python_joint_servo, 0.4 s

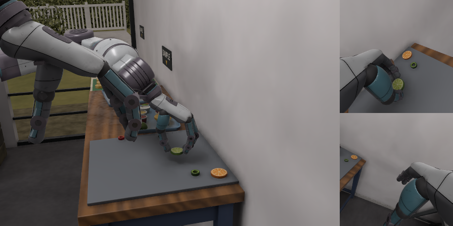R joints 116 73 -47 128 82 -98 50, 582 -329 312, 1 0 -100, 100 0 1, 119, tips 21 -14 152, 30 130 154, 6 130 155. L joints 131 46 -102 112 61 -64 65, 768 111 65, -1 0 -100, -99 17 1, 36, tips 21 -29 153, 33 -86 155, 9 -85 155. Torso joints 367. Camera 679 -805 496, 7 94 -33, 100 -9 -3
right.servo_j([2.029, 1.271, -0.813, 2.227, 1.424, -1.710, 0.865])
right.gripper.move(0.119)
right.move_thumb(0.021, -0.014, 0.152)
right.move_index(0.030, 0.130, 0.154)
right.move_middle(0.006, 0.130, 0.155)
left.servo_j([2.292, 0.803, -1.776, 1.947, 1.069, -1.118, 1.127])
left.gripper.move(0.036)
left.move_thumb(0.021, -0.029, 0.153)
left.move_index(0.033, -0.086, 0.155)
left.move_middle(0.009, -0.085, 0.155)
torso.move(0.367)

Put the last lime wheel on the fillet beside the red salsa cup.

left.servo_j([2.307, 0.803, -1.776, 1.947, 1.086, -1.124, 1.122])
left.gripper.move(0.034)
left.move_thumb(0.021, -0.030, 0.153)
left.move_middle(0.009, -0.084, 0.155)
